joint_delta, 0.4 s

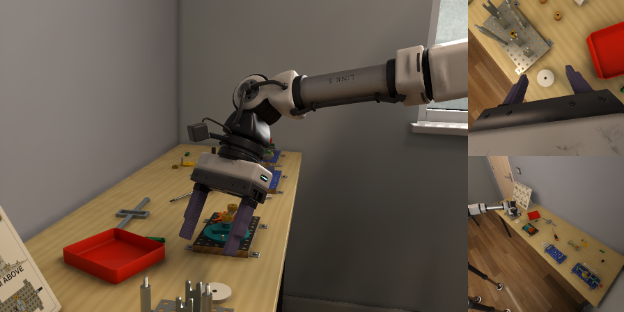R joints -86 83 103 92 129 75 -89, 682 448 87, 14 48 -86, 96 -28 -1, 75. Torso joints 621. Base. Camera 424 981 350, 37 -90 -23, -92 -39 3

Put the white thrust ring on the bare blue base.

R506489503489509529444500
